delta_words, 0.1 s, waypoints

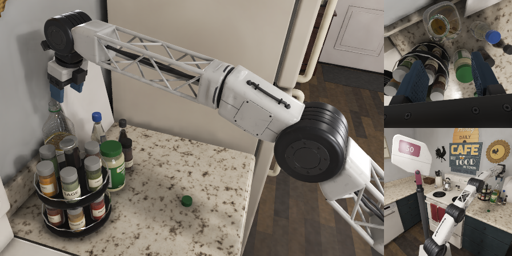R -316 480 815, -21 97 11, 46 0 89, 62. Camera 816, 5 58 82, 100 -9 0

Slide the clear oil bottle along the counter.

R left 23 down 15 away 10 tipaway 1 ccw 1 tipleft 1
